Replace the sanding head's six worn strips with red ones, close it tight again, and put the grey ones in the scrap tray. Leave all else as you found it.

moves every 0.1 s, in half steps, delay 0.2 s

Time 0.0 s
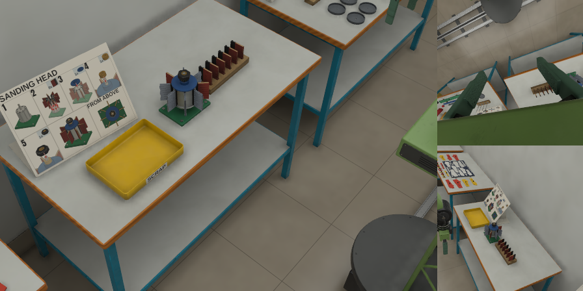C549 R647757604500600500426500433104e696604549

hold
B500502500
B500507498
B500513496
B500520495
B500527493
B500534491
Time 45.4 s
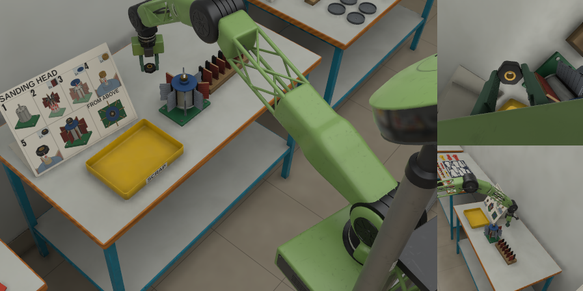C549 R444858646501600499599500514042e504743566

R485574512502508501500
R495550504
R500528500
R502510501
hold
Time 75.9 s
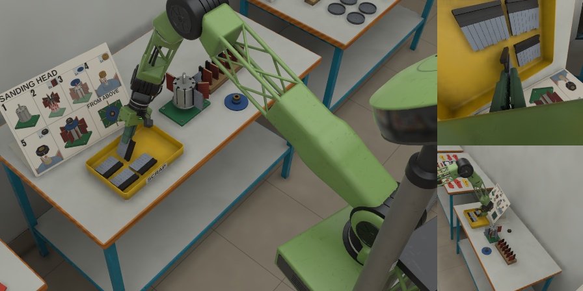C549 R430866561467587463443450435004e493711544

hold
hold
hold
R504490505
R510470514
R523448530501506498500
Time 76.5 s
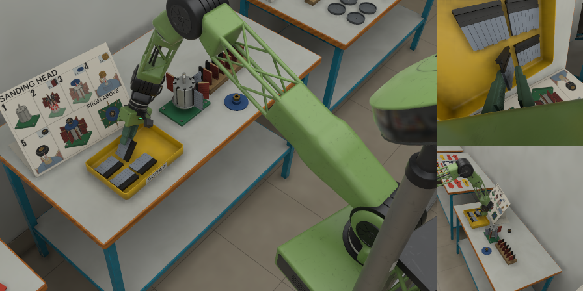C549 R430865561467587463443450435020e493711544

R538432547502516497500
R551426565507532493500
R560426580511548488500
R567430587511556483500
R572438591509558482500
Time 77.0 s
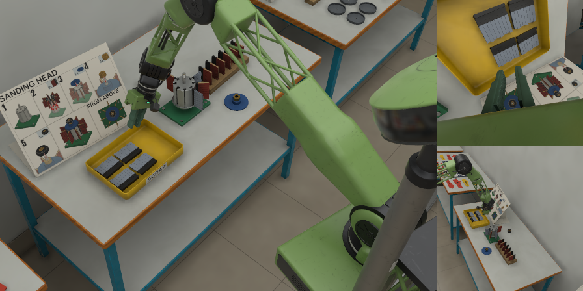C549 R440849574465589472430455445020e506694545

R570446587507556483500
R565454579507550483500
R561460574504546483500
R561466571501546484500
R562472573501546484500
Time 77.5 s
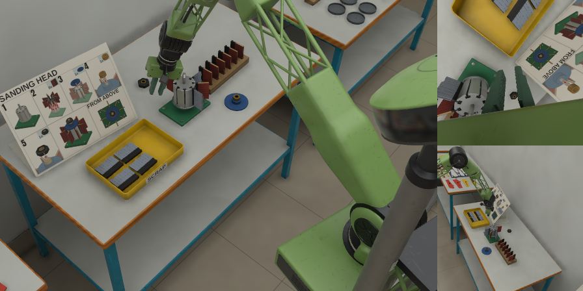C549 R458834597471596495405471485020e520680545

R565478572501546484500
R569488577498548484500
R576500584495552482500
R576528581493554481500
R566560570492556483500
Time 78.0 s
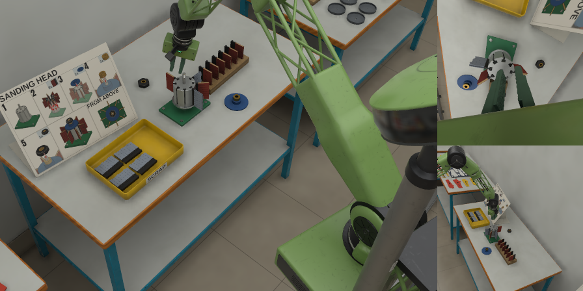C549 R477828617486599504405485529020e529680552

R547586548493548486500
R526600527495532489500
R509590508499518494500
R502564501
R501536498500502500480
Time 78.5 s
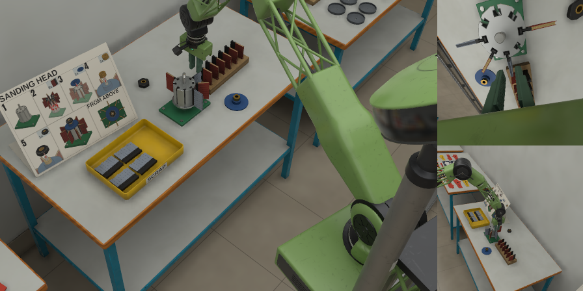C549 R490847631500600500424500565020e529700565

hold
R500504500
hold
hold
hold
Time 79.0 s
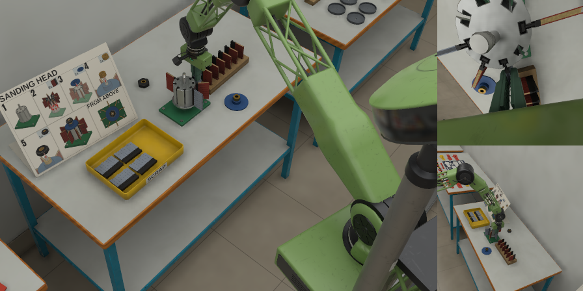C549 R490854631500600500425500566005e528703566

hold
hold
R500474500
R500446500
R501424498
R500414500
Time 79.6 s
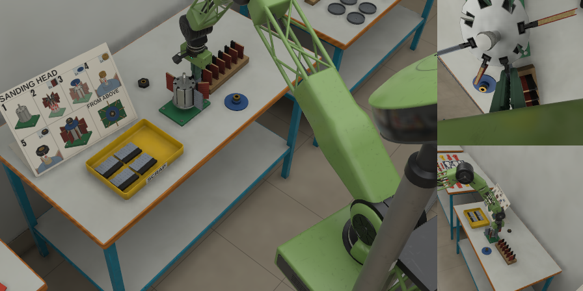C549 R490848631500600500425500566004e529699565

R498400499498504499500
R497392493497510498500
R492396473493526493500
R484410448488544489500
R470450415483556489500
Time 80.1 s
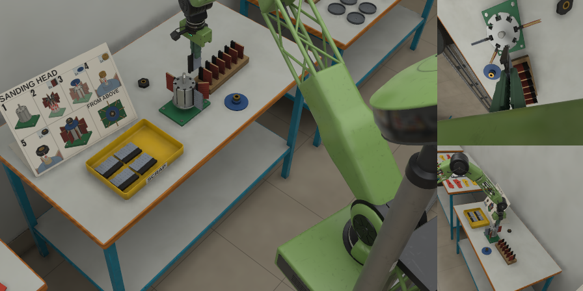C549 R490822628502600498432503573004e533682555

R459494391481560490500
R453536383479564491500
R450558380478566493500
R452576384476566496500
R451586389476568501500
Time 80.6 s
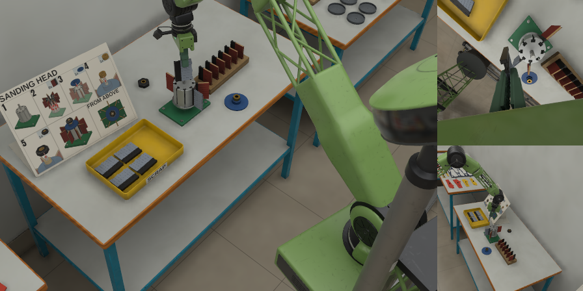C549 R479821600504598478484522596004e524679547

R451590396476568503500
R451592403477566506500
R457592416480562508500
R463588430483558511500
R470586444487546508500
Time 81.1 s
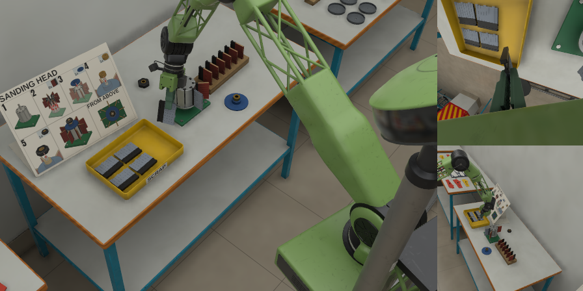C549 R466845573482591462540542582004e515690549

R477586456491532506500
R486570474495518504500
R497548491
R501526498
hold
